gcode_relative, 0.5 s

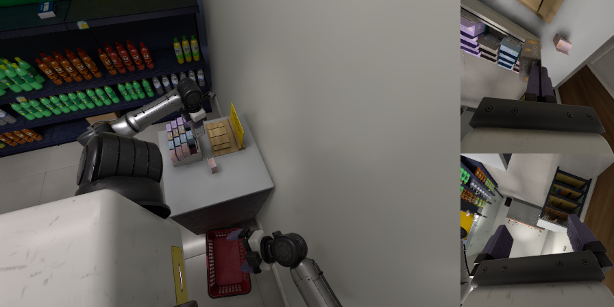R 210 72 241, -71 19 -68, 18 -88 -44, 94. L 175 585 278, 0 0 -100, 35 -94 0, 1. Base. Head 74 60. Camera 178 64 895, 13 48 -87, 96 -27 0

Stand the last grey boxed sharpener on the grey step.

T2 G91 G1 X-11.7 Y35.3 Z2.5 A-0.1 B0.2 C20.6 S1.9
